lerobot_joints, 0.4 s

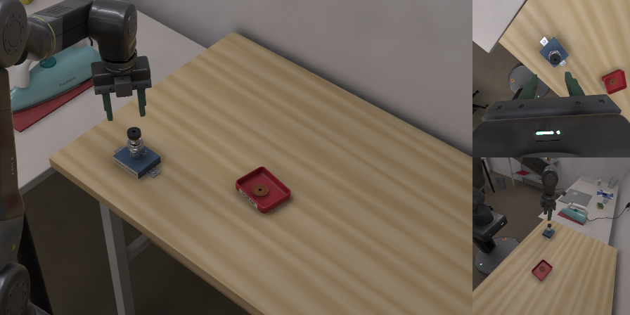R joints -19 32 82 0 66 154, 551 103 170, 1 0 -100, 71 -70 0, 55. Torso joints 414. Camera -334 -731 1254, 59 38 -71, 55 -84 1
{"j1.pos": -19.3, "j2.pos": 31.9, "j3.pos": 81.9, "j4.pos": -0.1, "j5.pos": 65.8, "j6.pos": 154.1, "grip.pos": 50, "t1.pos": 413.6}

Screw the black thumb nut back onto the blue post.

{"j1.pos": -20.4, "j2.pos": 23.1, "j3.pos": 89.7, "j4.pos": -0.1, "j5.pos": 67.0, "j6.pos": 155.1, "grip.pos": 64, "t1.pos": 413.5}
